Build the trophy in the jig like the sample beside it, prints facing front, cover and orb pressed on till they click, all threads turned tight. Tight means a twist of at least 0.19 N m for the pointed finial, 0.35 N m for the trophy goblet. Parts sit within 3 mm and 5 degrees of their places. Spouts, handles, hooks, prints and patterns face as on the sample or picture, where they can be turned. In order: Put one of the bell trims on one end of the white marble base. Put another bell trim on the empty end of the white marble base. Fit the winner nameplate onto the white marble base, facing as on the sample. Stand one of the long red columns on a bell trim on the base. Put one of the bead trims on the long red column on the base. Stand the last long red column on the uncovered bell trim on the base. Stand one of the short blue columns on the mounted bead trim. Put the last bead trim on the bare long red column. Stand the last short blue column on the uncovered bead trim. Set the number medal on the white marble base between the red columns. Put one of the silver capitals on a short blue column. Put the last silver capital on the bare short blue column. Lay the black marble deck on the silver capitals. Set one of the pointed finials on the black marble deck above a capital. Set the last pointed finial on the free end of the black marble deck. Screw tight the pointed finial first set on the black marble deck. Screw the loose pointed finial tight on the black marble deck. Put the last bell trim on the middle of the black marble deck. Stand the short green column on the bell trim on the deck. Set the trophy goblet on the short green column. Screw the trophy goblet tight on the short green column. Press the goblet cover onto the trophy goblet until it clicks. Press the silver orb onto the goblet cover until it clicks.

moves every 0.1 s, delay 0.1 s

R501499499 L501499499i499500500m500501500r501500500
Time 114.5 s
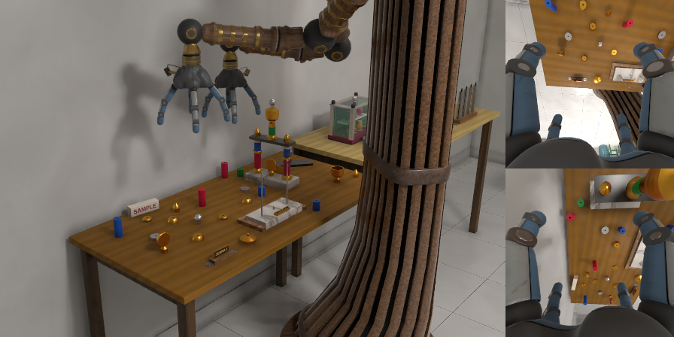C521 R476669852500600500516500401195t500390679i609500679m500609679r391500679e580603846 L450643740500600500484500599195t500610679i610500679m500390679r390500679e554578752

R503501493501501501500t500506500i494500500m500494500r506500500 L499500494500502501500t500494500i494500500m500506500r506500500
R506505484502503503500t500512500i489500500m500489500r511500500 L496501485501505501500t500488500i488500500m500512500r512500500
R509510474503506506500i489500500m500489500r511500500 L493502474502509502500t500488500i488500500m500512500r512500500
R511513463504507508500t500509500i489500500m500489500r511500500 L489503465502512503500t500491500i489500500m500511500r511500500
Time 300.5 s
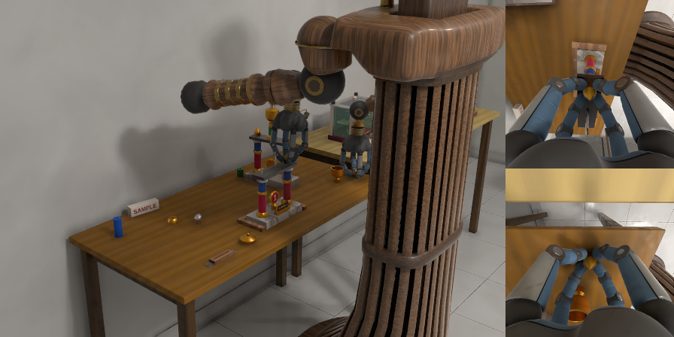C521 R609745876500600500508500400023t500479679i521500679m500522679r478500679e695621848 L531695790493599492598508516024t500522680i522500680m500478680r478500680e455622728

L500500498499526498500t500491496i489500494m500511494r511500494
L500499499498539497500i490500495e499488503
L500499499497544497500
L500499499497546497500e500488504
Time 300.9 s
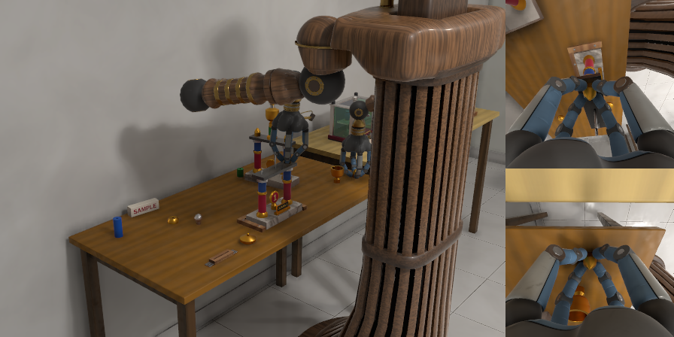C521 R609745876500600500508500400023t500479679i521500679m500522679r478500679e695621848 L531695790494600493598505481022t500520679i521500678m500479679r479500678e455619729

L500499499497547496500
Ri496500499m500494497r503500499 L500499499497547496500e499486503
L500499499497547497500
L500499499497547497500
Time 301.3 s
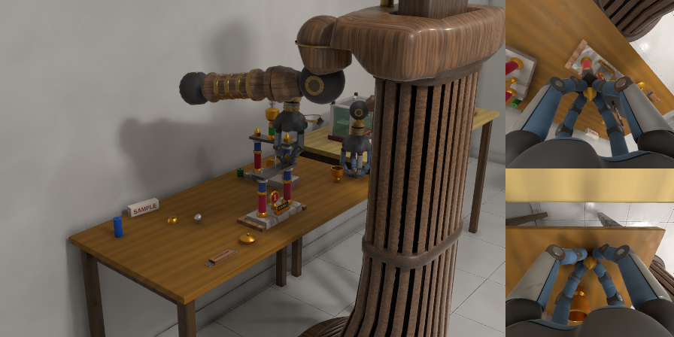C521 R609745876500600500508500400023t500479679i521500679m500522679r478500679e695621848 L531695790494600493562498422022t500521679i521500678m500479678r479501678e454614730

L500499499497546496500e500491502
L500499498497546496500
L500499499497547497500m501508496r510499495e501489504
L500498499496547497500
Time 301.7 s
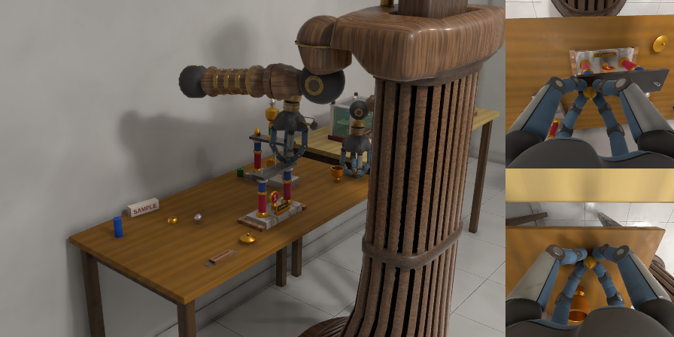C521 R609745876500600500508500400023t500479679i522500680m500522679r478500679e695621848 L530695790494600493495493400022t500521680i521500679m500480678r479501678e454610731

L500498499496547497500
L500499499497547497500e501492503
L500499498497547497500
Ri495501497r504500498 L500498498497547497500t500491495m499507497r508499496e501490503
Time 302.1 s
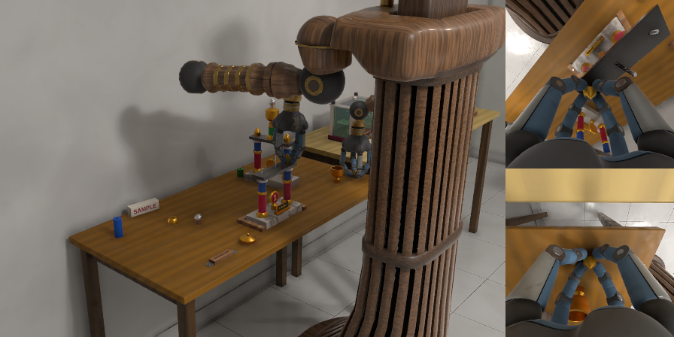C521 R609745876500600500508500400023t500479679i521500680m500522679r478500679e695621848 L530696790494600493430491429022t500521680i521501679m501480678r480501678e454606732

L500498499497547497500
L500498499497547497500e502491504
L500498499496546497500
L501498498496546497500i489500494r508501497e502493503
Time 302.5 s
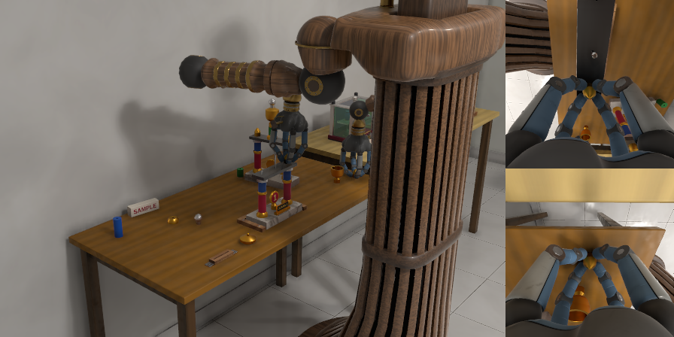C521 R609745876500600500508500400023t500479679i521500679m500522679r478500679e695622848 L530696790494600493400493493022t500521679i522500679m501479678r480500678e455602732

L500498498497547497500
L500499498497547497500
L500498498497547497500e502492504
L500498499497547497500
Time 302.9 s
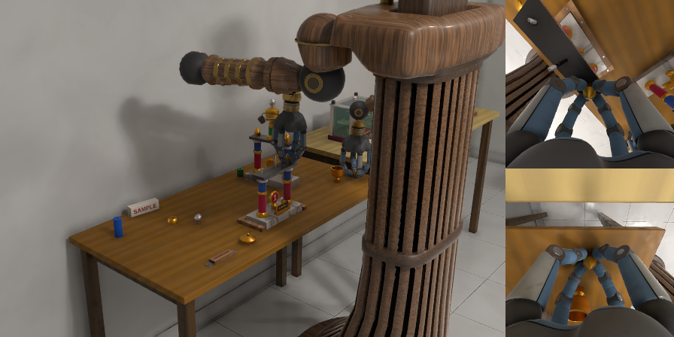C521 R609745876500600500508500400023t500479679i521500679m500522679r478500679e694621848 L530695790494600493420499560022t500520679i521500679m500479678r480500678e455600733

L500498499497547497500e502494504
L500499498497547497500
L500499498497547497500i489501494m500510495r508501496e502495503
L500498498497546497500
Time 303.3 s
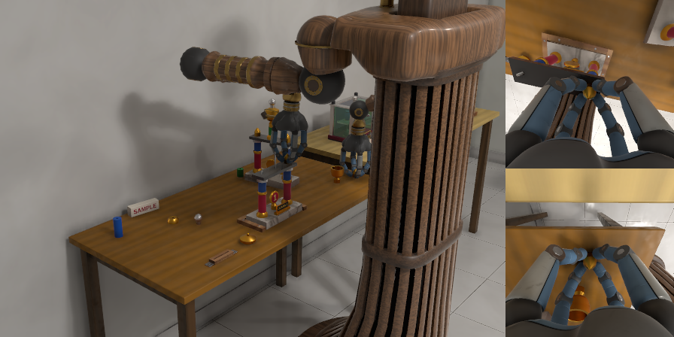C521 R609745876500600500508500400023t500479679i521500679m500522679r478500679e695621848 L530696790494600493480506598022t500520679i521500679m500478679r479500678e455597734

Rt501503499i496500499 L500499498497543497500t500495498i493500496m500507497r506500497e501495502
L500499498498536497500t500499499i498500499m500502499r502500499
L500498498499522499500t500501500i501500500m500499500r499500500
L500499498500494501500t500502500i502500500m500498500r499500500
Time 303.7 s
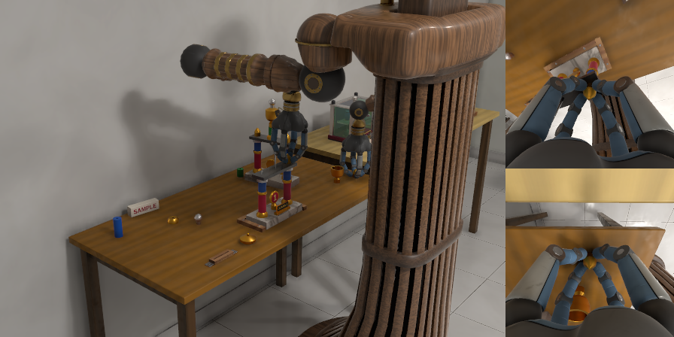C521 R609745876500600500508500400023t500479679i522499679m500522679r478500679e695621848 L531695790494600493543509590023t500520679i521500679m500478679r479500678e456595734

L500499499502469502500t500502500i502500500m500498500r498500500e501502501
L500499499503457503500t500502500i503500500m500497500r498500500
L500499499503453504500t500504500i504500500m500496500r495500500
L501500499503453503500m500497500e500506501
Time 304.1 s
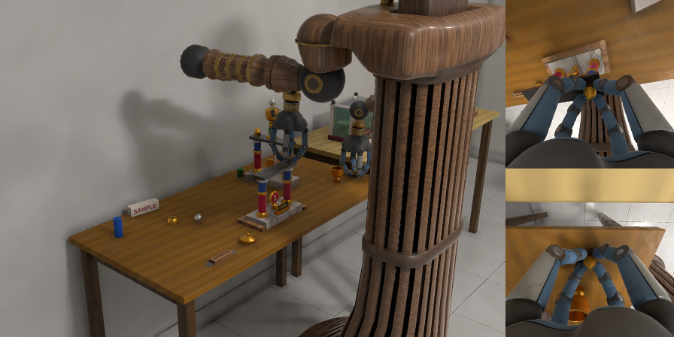C521 R609745876500600500508500400023t500479679i522499680m500522679r478500679e695621848 L530695790494600493511508599028t500523679i524500679m500476679r476500679e456595734

L500500499503453503500r498500500
L500499498503452504500r499500500e500506500
L500499498503452504500
L500499499503453504500e500506500
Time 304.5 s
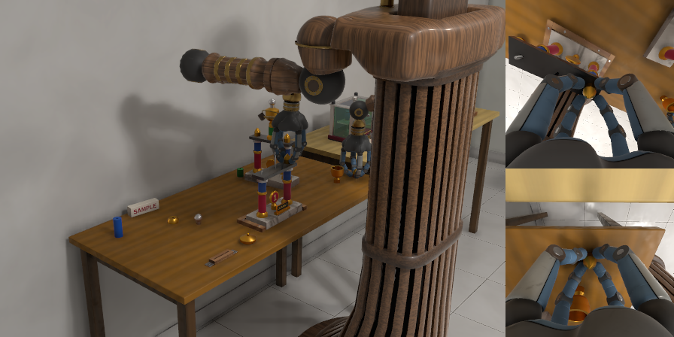C521 R609745876500600500508500400023t500479679i522499680m500522679r478500679e695621848 L530695790494600493449503586034t500527679i527500679m500473679r473500679e455598733

Ri495501498m500495498 L500500499503453503500e500505500
L500499499503452503500
L500499498503452504500e500507500
L500499499503453504500
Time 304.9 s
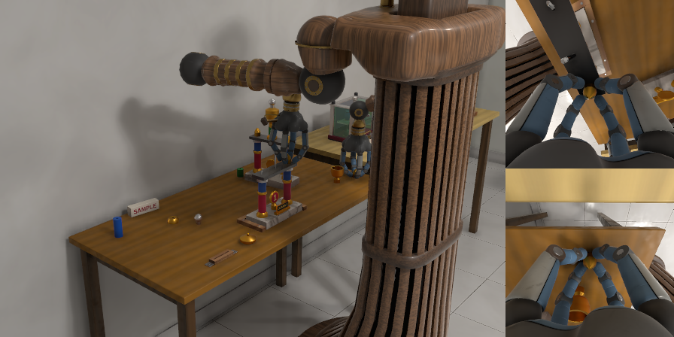C521 R609745876500600500508500400024t500479679i521500679m500522679r478500679e695621848 L531695790494600493402496521034t500527679i527500679m500473679r473500679e455601733

L501500499503453503500e501509500
L500499498503452503500
L500500498503452504500e500506500
L500500499503453504500
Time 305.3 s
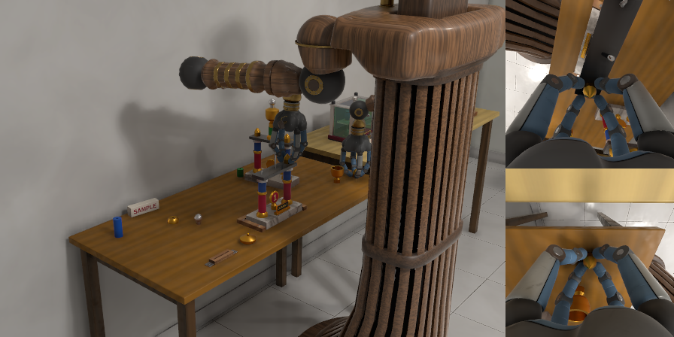C521 R609745876500600500508500400024t500479679i521500680m500522679r478500679e695621848 L530695790494600493414491450034t500527679i527500679m500473679r473500679e454604732

L501499499503453503500
L500499499503453503500e500510498
L500500498503453504500
L500499499503452504500e500508499
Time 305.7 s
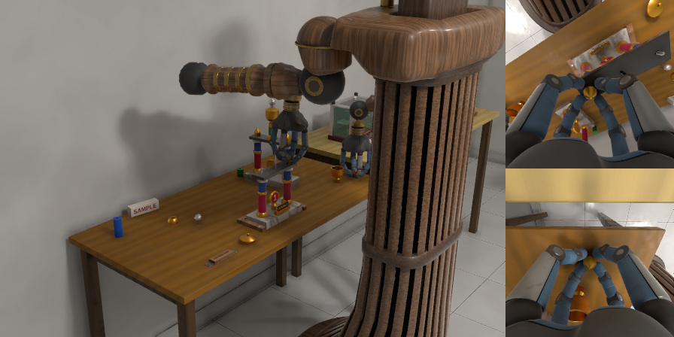C521 R609745876500600500508500400024t500479679i521500680m500522679r478500679e695621848 L531695790494600492469491405034t500527679i527500679m500473679r473500679e454608731

L500500498503452503500
L500499499504453503500e501511498
L500499498503453504500
L500500498503452504500e501511499
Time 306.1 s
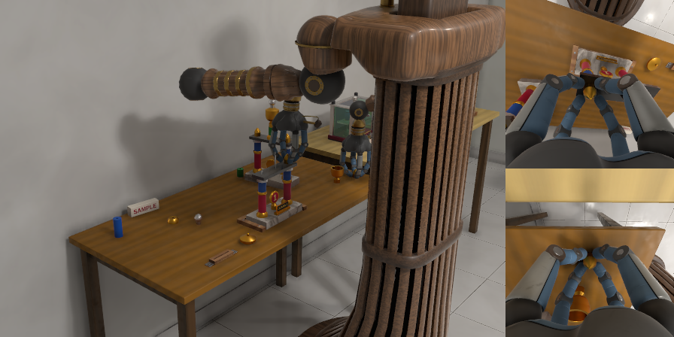C521 R609745876500600500508500400024t500479679i521500680m500522679r478500679e695621848 L530695790494600493541496409034t500527679i527500679m500473679r473500679e454612730

L500500499504452503500
L500499499503453503500e502511499
L500499498503453504500t500498500i498500500m500502500r501500500
L500499499503455504500t500494500i495500500m500505500r504500500e502509500
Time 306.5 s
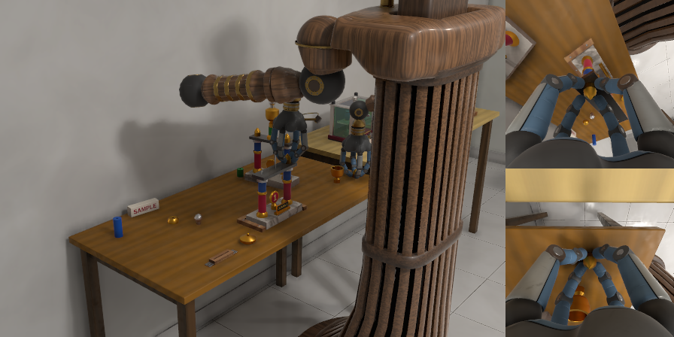C521 R609745876500600500508500400024t500479679i521500680m500522679r478500679e695621848 L530695790494600492591502459034t500527679i527500679m500473679r473500679e455617729

L501500499503460503500m500505500
L501500498502474502500t500494500i494500500m500506500r505500500
Lt500500499i494500499m500506499r505500500
Li497500499m499501499r505500500
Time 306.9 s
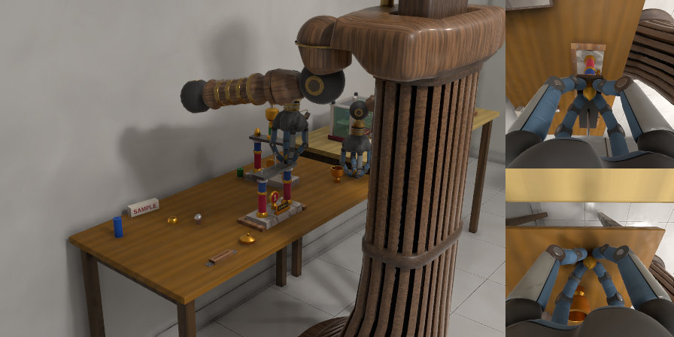C521 R609745876500600500508500400024t500479679i521500680m500522679r478500679e695621848 L531695790494600493599507515025t500522680i523500679m501477679r476500679e455622728

Lt500497498m499503498r501500499
L500500499500501500500t500492497i493500496m499507496r505500496
L500499499499514499500t500488495i485500492m500515493r512500493
Ri495501497m499495498r503499499 L500499499498531498500t500486494i482500491m500518491r516500491e499490503
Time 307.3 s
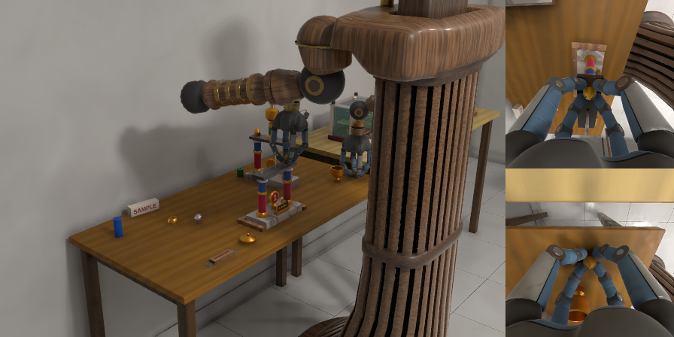C521 R609745876500600500508500400024t500479679i521500680m500522679r478500679e695621848 L531695790494600493598507516024t500521679i522500679m500478679r478500679e455622728

L500499498498541497500t500486493i481500489m501520489r518499490
L500499498497545496500t500484492i479501489m501522488r520499489e499487503
L500499498497546496500t500483491i477501487m502524486r522499487
L500499499497546497500e500488504
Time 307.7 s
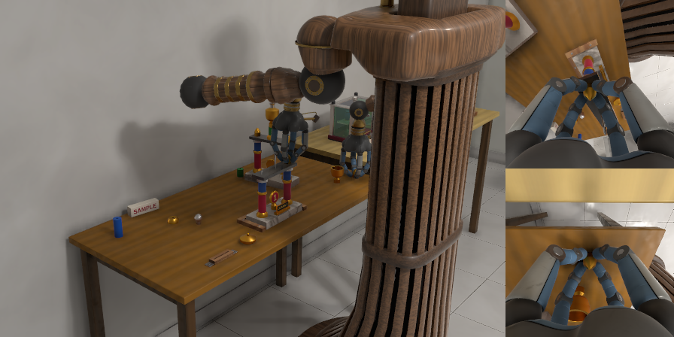C521 R609745876500600500508500400024t500479679i521500679m499522679r478500679e695621848 L531695790494600493592503460021t500520679i520499678m499479679r479501678e455617729

L499499498498540497500i478501487r522498487
L499501498498529498500t500483490
L499502498498527498500e501494503
L499502499497535497500
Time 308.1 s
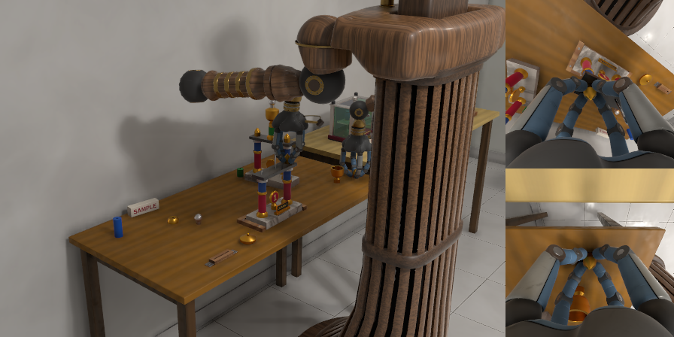C521 R609745876500600500508500400024t500479679i521500679m499522679r477500679e695621848 L531696790494600493554498416021t500520679i519500678m499480678r479501678e454613730

L499501499497543497500i478502487m503522487e501490504
Rt500504498i496499498m501495497r504500498 L499501499497545497500
L500501498497545497500
L500501498496545497500e501493503
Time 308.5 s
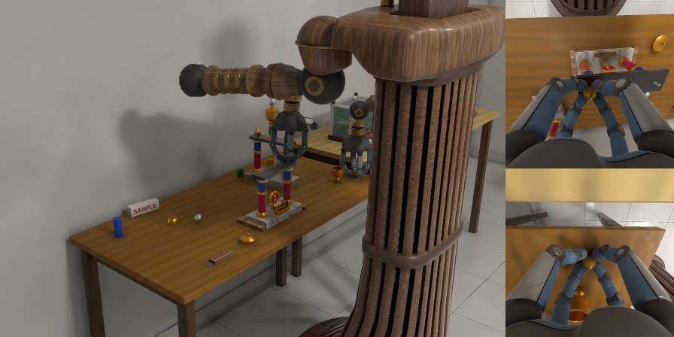C521 R609745876500600500508500400024t500479679i521500679m499522679r477500679e695622848 L531696790494600493496493400020t500520679i520500678m500480678r479501678e454609731

L499501499496545497500m503521489r521496488
L499501499497545497500e501492503
L500501498497545496500
L500501498496546497500e502493504
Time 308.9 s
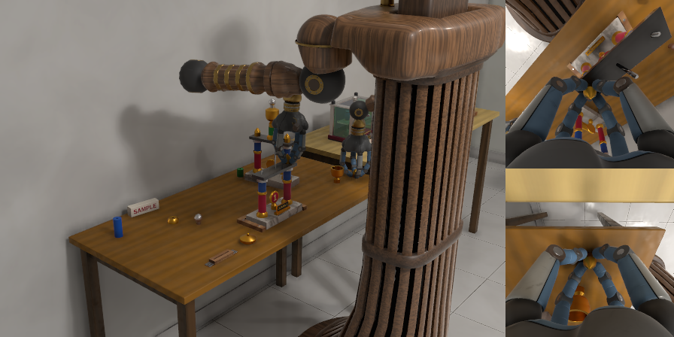C521 R609745876500600500508500400023t500479679i521499679m500522678r478500679e695621848 L530696790494600494433491426020t500520679i520501679m501480678r480501677e454605732

L500501499496546497500
L500501499496545497500e503493505
L500501498497545497500t500481490i476501486m500521489r519498490
L500501498497545497500e502492504
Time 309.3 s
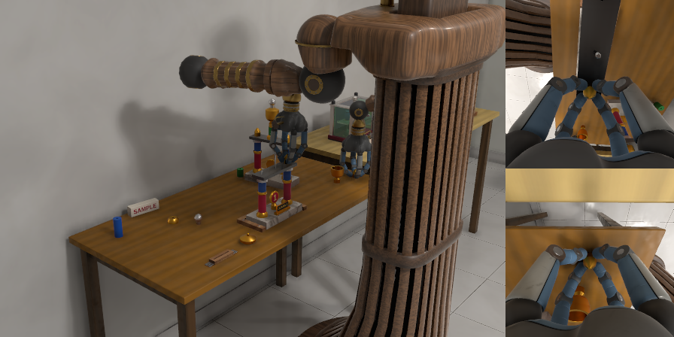C521 R609745876500600500508500400023t500479679i521499679m500522678r478500679e695621848 L530696790494600493401493487020t500520679i521501679m501480678r480500677e455602732

L500501498497545497500
L500501498497545497500
L500501498497545497500i475501484m501522488e503494504
L500501498497546498500
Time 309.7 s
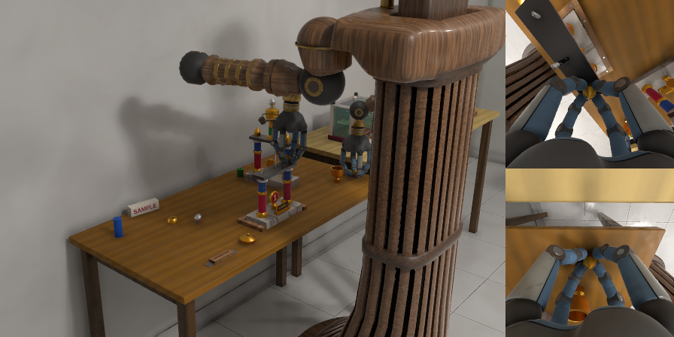C521 R609745876500600500508500400023t500479679i521499679m500522678r478500679e695622848 L530696790494600493416499554020t500520679i521500679m501480678r480500677e455599733

L500501498497546498500
L500501498496545497500e502497504
L500501498496545497500
Ri496501498m500496498r504500498 L500501498497545497500e502495503
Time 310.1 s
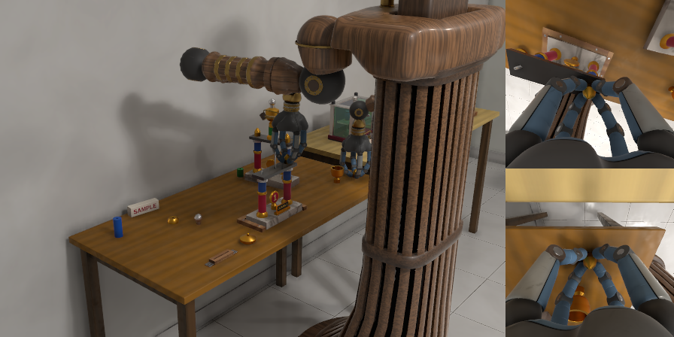C521 R609745876500600500508500400023t500479679i521499679m500522678r478500679e695621848 L531696790494600493470505595020t500519679i521500679m501479679r480500677e455596734

L500501498497542497500
L500501498497536498500
L500500498498529499500t500491495i487502493m501512494r510499495e503497504
L500498498499523499500t500501500i500501500m501500500r500499500
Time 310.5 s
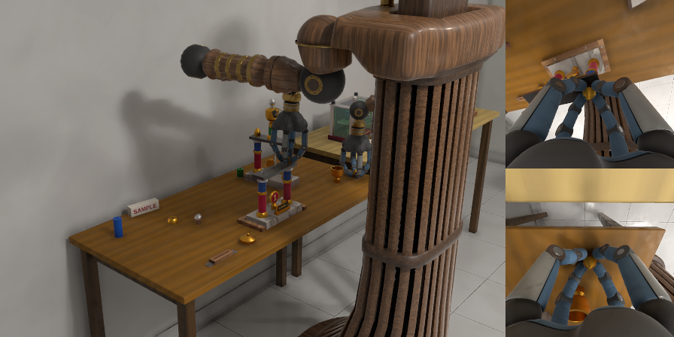C521 R609745876500600500508500400024t500479679i521500679m500523679r478501679e695621848 L531696790494600493532509594020t500519679i520499679m500479679r480500677e456595734

L500498498499507500500i501501500m501499500r500499500
L500498498501483501500t500501500i502501500m502499500r499499500
L500499498502465503500t500501499i502501499m502498499r499498499e499502500
L500499498503456503500t500502499i502500499m501498499r498499499
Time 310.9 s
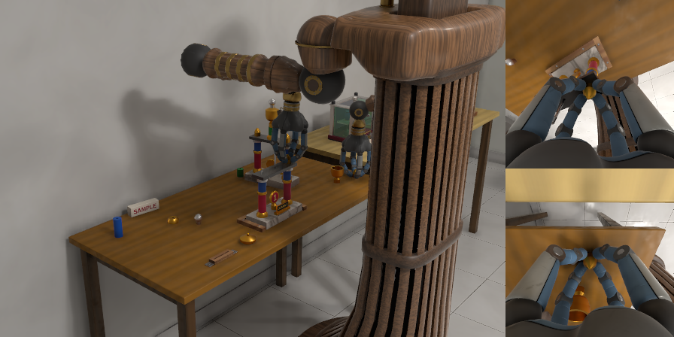C521 R609745876500600500508500400024t500479679i521500679m500523679r478501679e695621848 L531695790494600493538509592025t500521680i523499680m500477680r478501678e456594734

L500499499503453504500t500506499i505500499m500495499r493500500e500504501
L500500499503453504500t500506499i504500500m500497500
L500499499503453504500r496500501e500505501
L500499498503452503500t500501500r500500501
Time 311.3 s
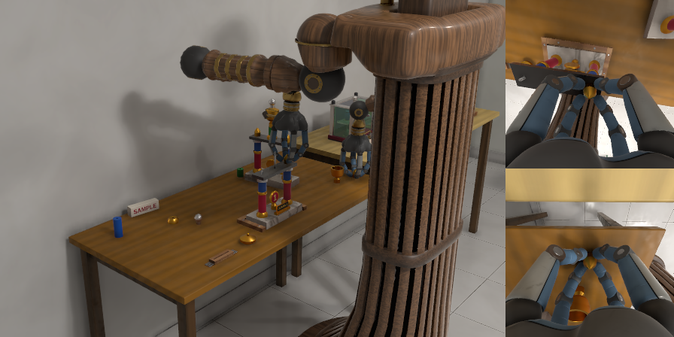C521 R609745876500600500508500400024t500479679i521500679m500523679r478501679e694621848 L530695790494600493470505595034t500527679i526499678m501473678r473500677e456596734

L500499499503452503500i500501500e500504500
L500499499503453504500t500499501m499500500
L500500498503453504500
L501500498503452503500e501508500
